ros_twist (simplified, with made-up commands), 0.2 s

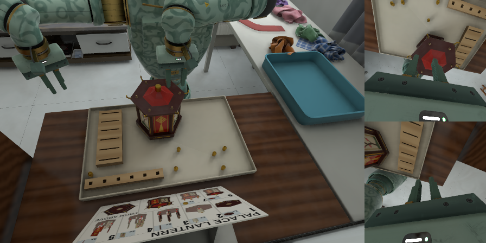R 449 -419 267, 0 1 -100, 49 -87 0, 20. L 490 -59 285, -1 1 -100, -1 -100 -1, 34. Base. Camera 954 -164 721, -57 17 -80, 20 98 7

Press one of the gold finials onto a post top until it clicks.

right_twist: {linear: {x: 0.000, y: 0.000, z: 0.000}, angular: {x: 0.00, y: 0.00, z: 0.00}}
right_gripper: {position: 0.020}
left_twist: {linear: {x: 0.164, y: 0.167, z: -0.144}, angular: {x: 0.00, y: 0.00, z: 0.00}}
left_gripper: {position: 0.034}
cmd_vel: {linear: {x: 0.000, y: 0.000}, angular: {z: 0.00}}
